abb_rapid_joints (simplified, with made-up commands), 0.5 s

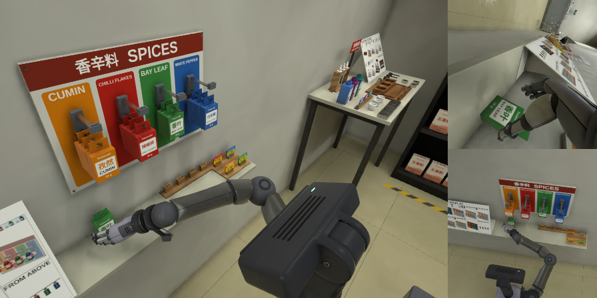R joints 111 24 80 94 -114 -35 -19, 593 112 846, 83 1 -56, -1 100 0, 81, tips 12 -8 104, 18 86 105, 3 86 105, -11 87 102. Torso joints 491. Base. Camera 32 271 1522, 53 -61 -58, -73 -68 4
MoveAbsJ [111.3,24.1,80.4,94.2,-113.6,-34.6,-18.7], v10, fine, tool0;
g_MoveTo 80.6;
Set_thumb [12.2,-7.7,104.0];
Set_index [18.1,86.0,105.3];
Set_middle [3.2,85.7,105.2];
Set_ring [-10.8,86.8,102.4];
Set_torso [490.9];
Set_base [0.0,0.0,0.0];

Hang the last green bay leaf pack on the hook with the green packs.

MoveAbsJ [109.9,23.5,79.5,92.8,-114.8,-33.0,-18.7], v40, fine, tool0;
Set_thumb [12.2,-7.9,104.4];
Set_index [18.0,86.0,105.5];
Set_middle [3.3,85.9,105.2];
Set_base [0.1,0.0,0.0];
